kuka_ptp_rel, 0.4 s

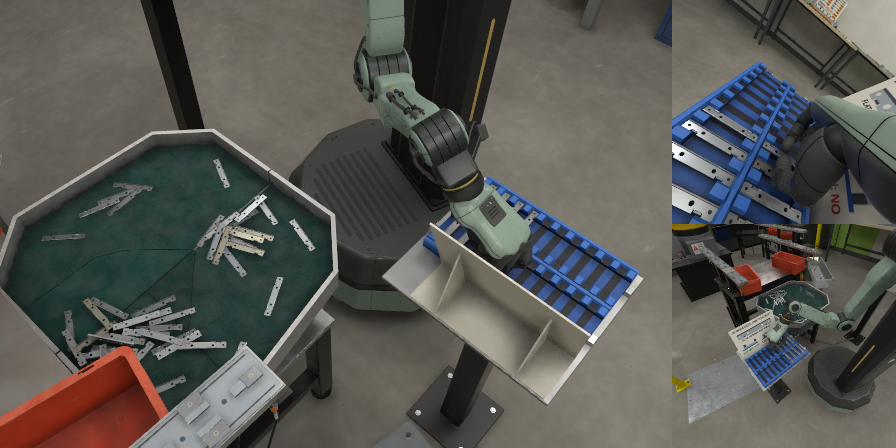R joints -75 10 111 22 -88 -28, 123 523 88, -5 2 -100, -33 94 4, 1, tips 22 42 128, 25 69 131, 8 54 76, -14 52 68. Torso joints 452. Base. Camera 620 923 1010, -26 -52 -81, -89 45 -1

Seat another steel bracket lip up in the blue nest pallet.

GRIP(8.9)
SET_thumb({thumb_x 0.0, thumb_y -4.8, thumb_z 0.9})
SET_index({index_x 0.0, index_y 1.2, index_z 0.0})
